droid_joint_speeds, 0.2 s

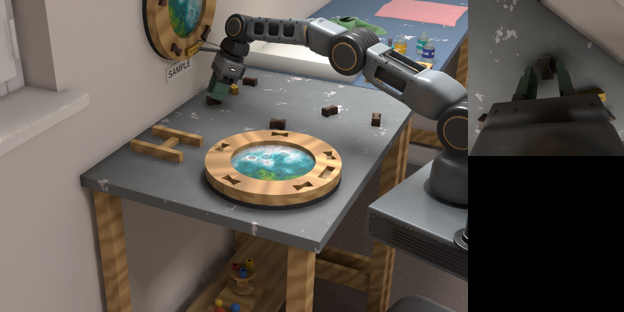R joints -3 65 33 20 69 -59, 736 95 34, 21 33 -92, 84 -54 0, 36. Torso joints 374. Base. Camera -475 1318 749, 60 -64 -47, -73 -68 -1

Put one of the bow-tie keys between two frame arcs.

[0.00, 0.01, 0.00, 0.00, -0.01, 0.00, 0.62, 0.000, 0.000, 0.000, 0.00]
